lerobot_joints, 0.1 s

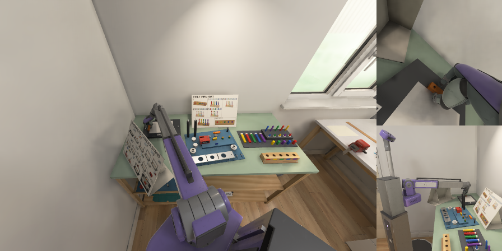R joints 27 81 330 37 -75 -84, 823 -274 856, -1 0 -100, 66 76 0, 0, tips 15 37 123, 15 67 123, 7 33 72, -8 28 65, -17 31 57. Torso joints 683. Base. Head -49 44. Camera 11 108 1667, 48 -54 -69, -75 -66 0
{"j1.pos": 27.3, "j2.pos": 81.1, "j3.pos": 330.4, "j4.pos": 37.2, "j5.pos": -74.9, "j6.pos": -84.3, "grip.pos": 0, "thumb_x.pos": 15.2, "thumb_y.pos": 37.4, "thumb_z.pos": 122.6, "index_x.pos": 15.3, "index_y.pos": 66.8, "index_z.pos": 122.7, "middle_x.pos": 7.0, "middle_y.pos": 32.6, "middle_z.pos": 71.7, "ring_x.pos": -7.7, "ring_y.pos": 28.4, "ring_z.pos": 64.8, "little_x.pos": -17.3, "little_y.pos": 30.8, "little_z.pos": 57.0, "t1.pos": 682.7, "forward.pos": 0.0, "left.pos": 0.0, "turn_left.pos": 0.0, "pan.pos": -48.5, "tilt.pos": 43.5}

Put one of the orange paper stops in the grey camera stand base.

{"j1.pos": 27.3, "j2.pos": 81.1, "j3.pos": 330.5, "j4.pos": 37.2, "j5.pos": -74.9, "j6.pos": -84.3, "grip.pos": 4, "thumb_x.pos": 15.2, "thumb_y.pos": 31.4, "thumb_z.pos": 122.1, "index_x.pos": 14.3, "index_y.pos": 71.9, "index_z.pos": 122.7, "middle_x.pos": 7.0, "middle_y.pos": 32.5, "middle_z.pos": 71.8, "ring_x.pos": -7.7, "ring_y.pos": 28.4, "ring_z.pos": 65.9, "little_x.pos": -17.2, "little_y.pos": 30.8, "little_z.pos": 58.7, "t1.pos": 682.7, "forward.pos": 0.2, "left.pos": 0.1, "turn_left.pos": 0.0, "pan.pos": -48.5, "tilt.pos": 43.5}
